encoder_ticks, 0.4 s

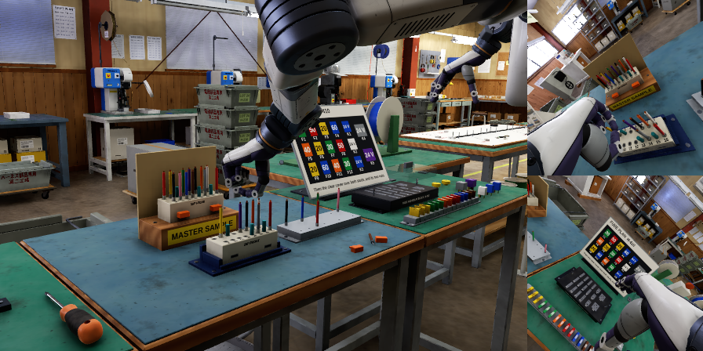R joints 10 139 -50 130 -34 3 153, 356 -471 322, 0 0 -100, 100 0 0, 96, tips 15 -12 123, 21 106 124, 4 106 125, -13 107 122, -28 104 102. L joints 69 55 -100 109 -156 57 -96, 556 236 131, 9 0 -100, -100 -5 -9, 0, tips 17 -39 105, 20 -52 107, 7 -45 62, -10 -43 55, -22 -42 50. Torso joints 813. Base. Camera -24 963 372, 58 -79 -20, -80 -59 2
2158,3626,1479,3522,1660,2079,3788,96,15,-12,123,21,106,124,4,106,125,-13,107,122,-28,104,102,2837,2670,914,3292,268,2692,954,0,17,-39,105,20,-52,107,7,-45,62,-10,-43,55,-22,-42,50,813,0,0,2048

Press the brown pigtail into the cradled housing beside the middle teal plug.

2157,3625,1480,3521,1660,2079,3788,96,15,-12,123,21,106,124,4,106,125,-13,107,122,-28,104,102,2783,2579,923,3357,212,2884,1093,13,17,-28,106,18,-67,107,6,-44,74,-10,-40,64,-21,-40,56,813,0,0,2048
